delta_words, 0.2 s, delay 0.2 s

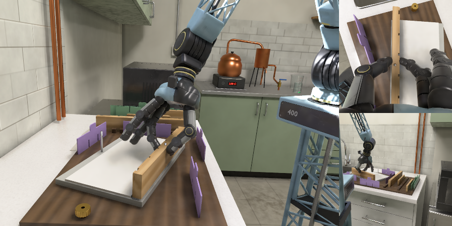R 2 242 582, -22 87 -45, -93 -6 35, 13, tips 0 -19 175, 30 97 176, 0 18 178, -30 97 176. Camera 331, 2 26 96, 100 -6 0

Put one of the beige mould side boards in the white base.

R down 4 tipaway 0 close 13t500499500i500500500m500500501r500500500
